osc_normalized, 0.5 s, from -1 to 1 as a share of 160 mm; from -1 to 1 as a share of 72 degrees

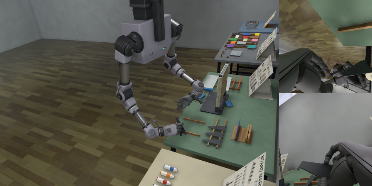R 252 -4 124, 11 92 -38, 84 11 52, 18, tips 15 23 108, 23 68 109, 5 44 68, -12 41 60, -27 38 55. L 182 114 181, 33 -92 20, 68 38 63, 20, tips 15 -29 124, 22 -65 125, 5 -64 125, -11 -40 66, -27 -38 60. Base. Camera 984 -988 1095, -66 58 -49, 70 71 -10

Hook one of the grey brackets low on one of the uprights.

[0.000, 0.000, 0.000, 0.000, 0.000, 0.000, 0.95, 0.000, 0.000, 0.000, 0.000, 0.004, 0.007, 0.000, 0.000, 0.000, 0.000, 0.000, 0.000, 0.000, 0.000, 0.000, -0.023, -0.157, -0.011, -0.115, 0.211, 0.155, 0.58, 0.000, 0.000, 0.000, 0.000, 0.000, 0.000, 0.000, 0.000, 0.000, 0.000, 0.000, 0.000, 0.000, 0.000, 0.000, 0.000, 0.000, 0.000]
